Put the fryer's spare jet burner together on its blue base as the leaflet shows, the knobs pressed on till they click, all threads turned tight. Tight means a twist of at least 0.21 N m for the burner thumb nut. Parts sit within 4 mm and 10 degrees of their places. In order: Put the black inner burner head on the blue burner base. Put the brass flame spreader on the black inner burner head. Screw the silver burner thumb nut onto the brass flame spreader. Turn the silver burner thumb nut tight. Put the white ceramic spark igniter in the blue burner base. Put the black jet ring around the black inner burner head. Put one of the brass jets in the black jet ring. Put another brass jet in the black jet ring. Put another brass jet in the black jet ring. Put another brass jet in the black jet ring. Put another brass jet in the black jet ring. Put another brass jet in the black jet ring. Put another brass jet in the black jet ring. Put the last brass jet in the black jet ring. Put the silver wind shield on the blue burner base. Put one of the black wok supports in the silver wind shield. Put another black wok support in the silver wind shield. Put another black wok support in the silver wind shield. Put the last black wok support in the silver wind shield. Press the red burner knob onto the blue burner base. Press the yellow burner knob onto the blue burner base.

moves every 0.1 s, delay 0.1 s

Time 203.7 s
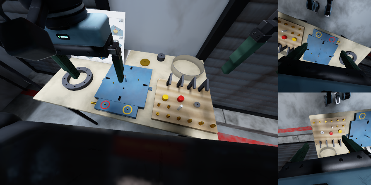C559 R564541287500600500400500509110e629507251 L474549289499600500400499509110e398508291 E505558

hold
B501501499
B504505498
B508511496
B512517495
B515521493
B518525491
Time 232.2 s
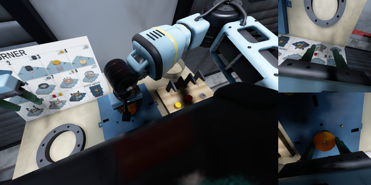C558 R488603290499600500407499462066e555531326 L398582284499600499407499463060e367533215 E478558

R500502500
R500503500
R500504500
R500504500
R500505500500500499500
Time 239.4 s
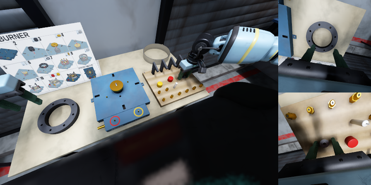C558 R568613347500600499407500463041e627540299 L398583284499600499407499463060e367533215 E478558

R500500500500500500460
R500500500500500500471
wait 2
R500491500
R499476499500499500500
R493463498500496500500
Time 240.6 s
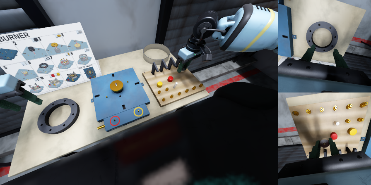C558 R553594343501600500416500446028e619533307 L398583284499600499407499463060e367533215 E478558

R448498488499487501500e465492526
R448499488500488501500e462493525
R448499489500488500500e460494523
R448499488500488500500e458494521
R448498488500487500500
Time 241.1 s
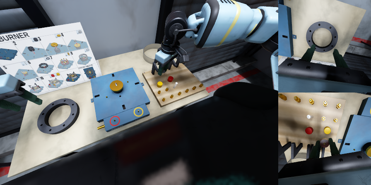C558 R525593336500600499430500428028e597529319 L398582284499600499407499463060e367533214 E478558

R448498489500487501500
R448499489500488501500
R448499488500488500500
R448499488500487500500e449498507
R448498489500487501500e450496503
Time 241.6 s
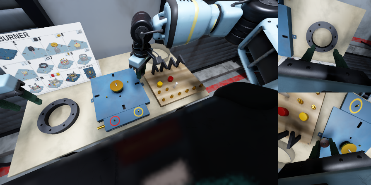C558 R499592330500600499447500415028e576529325 L398582284499600499407499463060e367533214 E478558

R449499489500488501500
R449499489500488500500
R458506490500490500500
R473515494500493501500
R488516498500496501500
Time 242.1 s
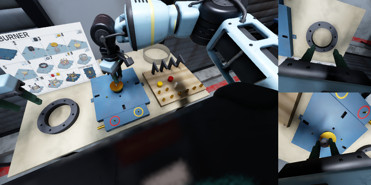C558 R471593324500600499469499405028e548531325 L398582284499600499407499463060e367533215 E478558

R497509499
hold
R500500500
hold
hold
R501500501501501500500
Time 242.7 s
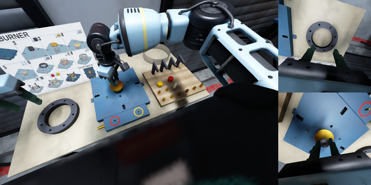C558 R469597323500600499471499404028e547532325 L398582284499600499407499463060e367533214 E478558

R501502502
R500504501
R500506500
R500506500
R500505500
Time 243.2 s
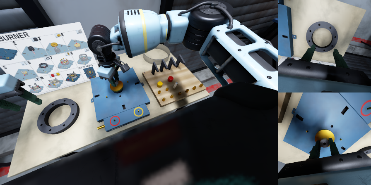C558 R470599324500600500470500405028e547533325 L398582284499600499407499463060e367533214 E478558

R500505500
R500506500
R500504500
hold
R500500500
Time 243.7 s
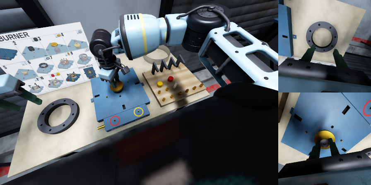C558 R469601324500600500470500405028e546534325 L398582284499600499407499463060e367533214 E478558

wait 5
R500500501500522500500
R500500501500544500500
R500500501500552500500
R500500501500552500500
R500500500500553500500e498494499
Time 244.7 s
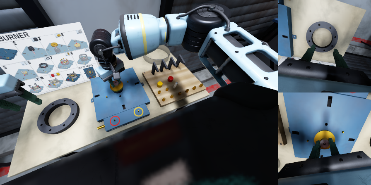C558 R469601324500600500415500447028e546534325 L398582284499600499407499463060e367533215 E478558

R500500500500553500500
R500500500500553500500
R500500500500553500500
R500500500500553500500
R500500500500553500500
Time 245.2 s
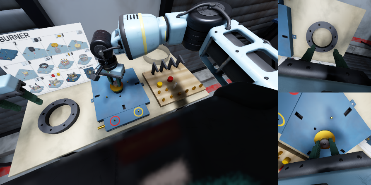C558 R470602324500600500409500542028e546533325 L398583285499600499407499463060e367534215 E478558

R500500500500553500500e497493499
R499500500500553500500
R499500500500553500500
R499500500500553500500
R499500501500552500500
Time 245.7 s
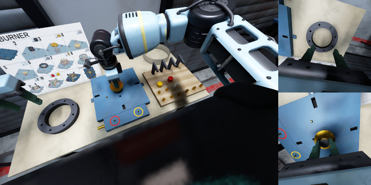C558 R470602324500600500485500599028e545530324 L398583284499600499407499463060e367533215 E478558

R499500501500553500500
R499500501500553500500e499494499
R499500501500553500500
R499500501500553500500
R499500501500553500500
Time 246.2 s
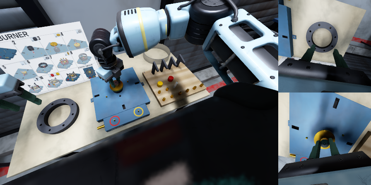C558 R470601323500600500574500567028e545527324 L398582284499600499407499463060e367533214 E478558

R499500501500553500500e497492498
R499500501500553500500
R499500501500553500500
R500500501500553500500
R500500501500553500500
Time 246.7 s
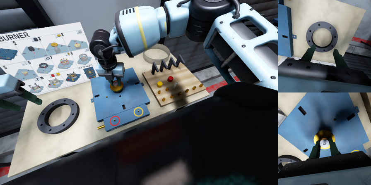C558 R470601324500600500597500475028e544524323 L398582284499600499407499463060e367533215 E478558

R500500501500553500500
R500500501500553500500e495491497
R500500501500549500500
R500500501500531500500
R500500501500512500500
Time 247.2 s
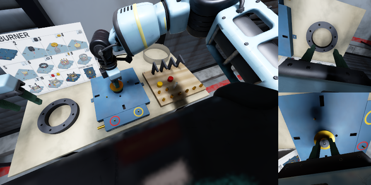C558 R470602324500600500545500411028e543521322 L398582284499600499407499463060e367533215 E478558

hold
hold
R500500501500500500512
hold
hold
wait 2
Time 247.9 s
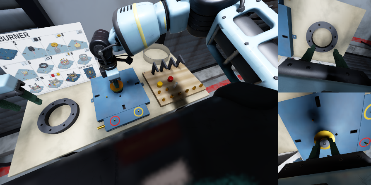C558 R470601324500600500543500410040e543520322 L398582284499600499407499463060e367533215 E478558

hold
R500500499500496500500
R500500499500475500500
R500500500500454500500
R500500500500444500500
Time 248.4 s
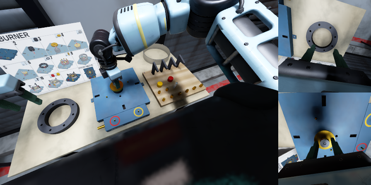C558 R470601324500600500571500430040e544522322 L398582284499600499407499463060e367533215 E478558

R500501500500442500500
R500500500500441500500e500506501
R500500500500442500500
R500500500500442500500
R500501500500442500500
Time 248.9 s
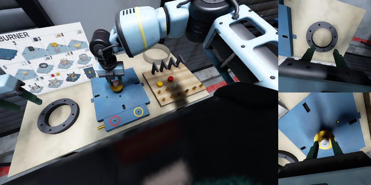C558 R470601324500600499595500531040e545526323 L398582284499600499407499463060e367533215 E478558

R500500500500441500500
R500500500500441500500e502504501
R500500500500442500500
R500500500500442500500
R500499500500442500500e503504501
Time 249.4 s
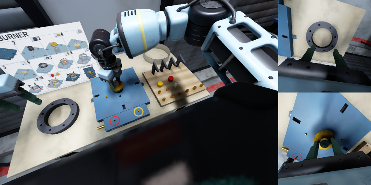C558 R469601324500600500517500599040e545529324 L398582284499600499407499463060e367533214 E478558

R500500500500442500500
R500500500500441500500
R500500500500441500500e500501500
R500500500500442500500
R500501500499442500500
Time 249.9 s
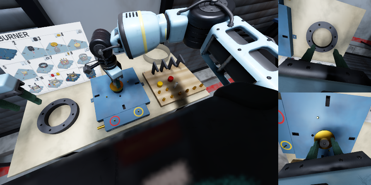C558 R469601324500600500420500560040e546531324 L398582284499600500407499463060e367533214 E478558

R501502500499442500500
R500500501500442500500
R500499500500441500500
R500500500500441500500e499500500
R500500500500442500500
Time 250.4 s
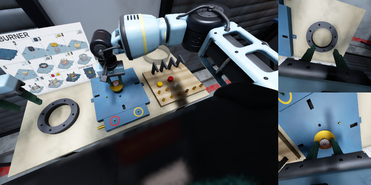C558 R470602324500600499410500457040e546534325 L398582284499600499407499463060e367533214 E478558

R500500500500446500500
R500500500500466500500
R500500500500487500500
hold
hold
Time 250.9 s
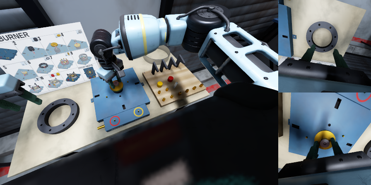C558 R470601324500600500444500417040e546534325 L398582284499600499407499463060e367533214 E478558

R500500500500501500460
hold
hold
hold
R500500501500504500500
R500500501500522500500
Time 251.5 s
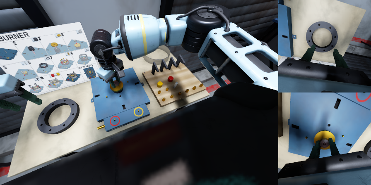C558 R470601324500600499443499418029e546535325 L398582284499600499407499463060e367533215 E478558

R500500501500542500500
R500500501500552500500e498494499
R500500501501554500500
R500500501500555500500
R500500500500554500500
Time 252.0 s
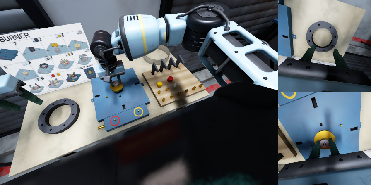C558 R469602324500600500401500486028e546534325 L398583285499600499407499463060e367534215 E478558

R500500500500554500500
R500500500500554500500
R500500500500554499500e498493499
R500500501500554499500
R500500501500554500500
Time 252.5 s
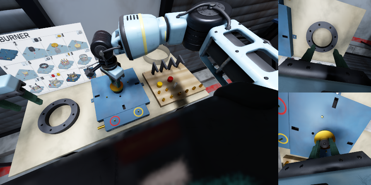C558 R470602324500600500435500576028e546531324 L398583284499600499407499463060e367533215 E478558

R500500501500554500500
R499500501500554499500
R499500501500554499500
R499500501500554500500e499494499
R499500501500554500500
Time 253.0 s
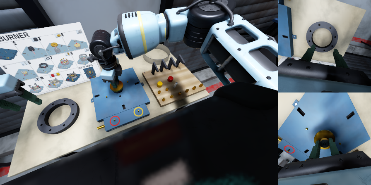C558 R470602324500600500530500595028e545529324 L398582284499600499407499463060e367534215 E478558

R499500501500555500500
R499500501500555500500
R499500501501554500500e499491498
R499500501501554500500
R500500501500554500500
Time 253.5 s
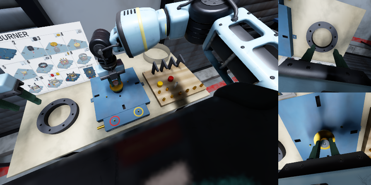C558 R470601323500600500597500525028e544525323 L398582284499600500407499463060e367533214 E478558

R500500501500554500500
R500500501500554500500
R500500501500554500500e496490497
R500500501500554499500
R500500501500550499500
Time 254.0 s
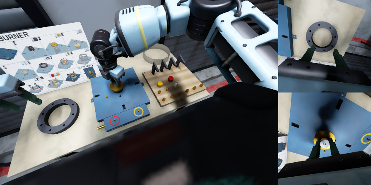C558 R470602324500600499573500432028e543522322 L398582284499600499407499463060e367533215 E478558

R500500501500532500500
R500500501500512500500
hold
hold
R500500501500500500511
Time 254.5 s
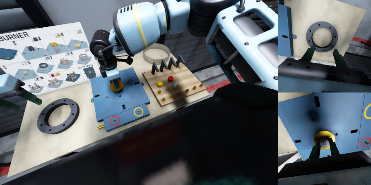C558 R470602324499600500542500409028e543521322 L398582284499600499407499463060e367533215 E478558

hold
hold
hold
R500500499500487500500
R500500499500464500500
